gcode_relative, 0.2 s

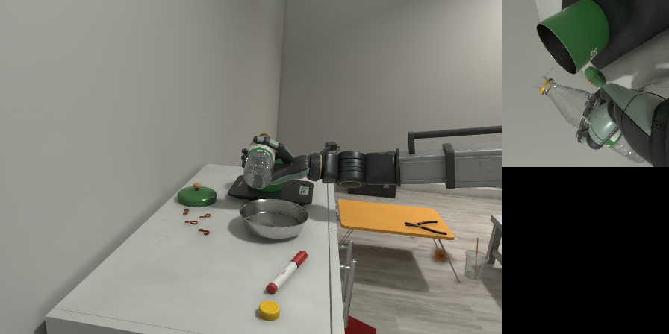R 820 -102 159, 79 17 59, 60 -11 -79, 24, tips 15 27 122, 21 69 124, 3 61 124, -13 68 121. Camera 677 746 372, 16 -94 -29, -98 -18 4

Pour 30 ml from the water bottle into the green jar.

G91 G1 X-0.2 Y0.0 Z-1.4 A-0.4 B0.3 C0.0 S8.7
